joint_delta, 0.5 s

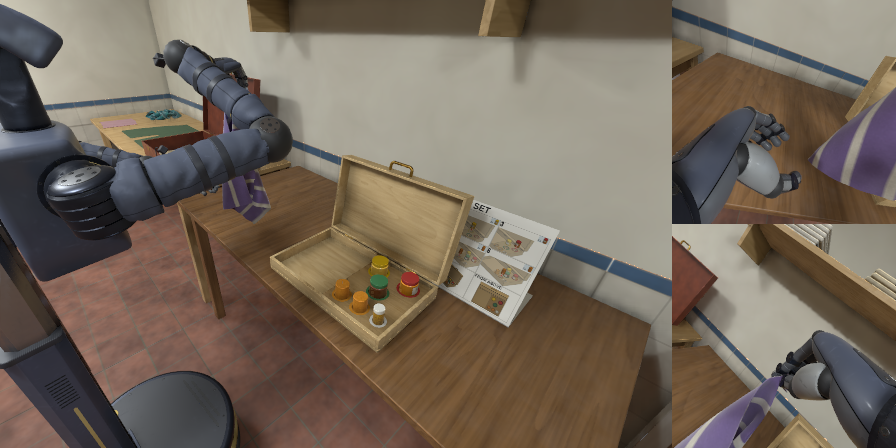R joints 99 18 -61 110 41 -89 62, 540 49 554, 54 19 -82, 77 28 57, 0, tips 12 47 123, 23 50 126, 3 52 126, -12 47 122, -28 49 109. L joints 19 78 -45 121 34 -14 102, 493 233 189, 22 -79 -57, -97 -26 0, 45, tips 15 -17 124, 21 -77 125, 4 -77 125, -12 -78 122, -28 -79 109. Torso joints 752. Base. Camera -29 -849 708, 65 56 -51, 66 -75 2

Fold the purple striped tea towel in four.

R500500500500500500500501t507529484i496480490m502489494r500500500l500500500 Lt500500500r500501500l500500500 B500500500
